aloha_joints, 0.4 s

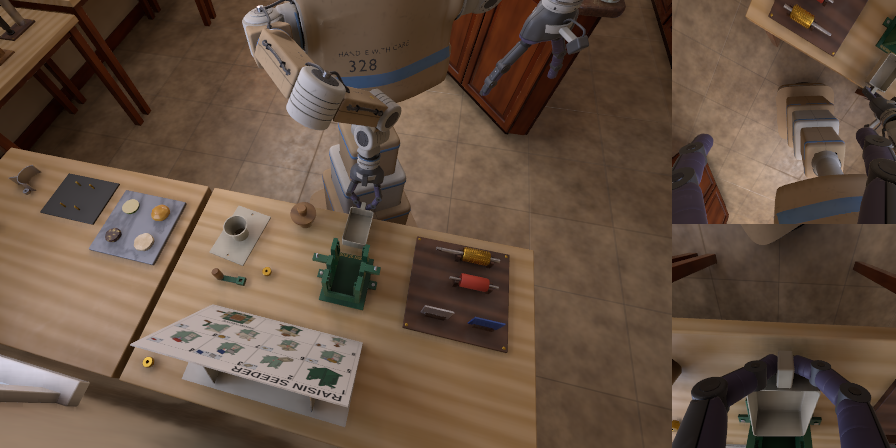R joints 101 -5 -124 114 -69 -14 147, 330 -132 44, 26 -15 -95, 51 86 0, 6, tips 0 -11 145, 0 12 146. L joints 162 1 -145 85 -50 76 -105, 372 173 431, 0 0 -100, 0 -100 0, 126, tips 0 75 146, 0 -74 147. Torso joints 577. Base. Camera 826 -325 913, -47 10 -88, 29 96 -4
[2.830, 0.010, -2.524, 1.475, -0.873, 1.319, -1.837, 1.00, 0.000, 0.075, 0.146, 0.000, -0.074, 0.147, 1.759, -0.082, -2.165, 1.982, -1.197, -0.236, 2.559, 0.05, 0.000, -0.011, 0.145, 0.000, 0.012, 0.146, 0.577, 0.000, 0.000, 0.000]

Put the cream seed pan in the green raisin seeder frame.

[2.830, 0.010, -2.525, 1.475, -0.873, 1.319, -1.838, 1.00, 0.000, 0.075, 0.146, 0.000, -0.074, 0.147, 1.744, -0.063, -2.190, 1.973, -1.180, -0.280, 2.530, 0.00, 0.000, 0.021, 0.123, 0.000, -0.036, 0.107, 0.577, 0.000, 0.000, 0.000]
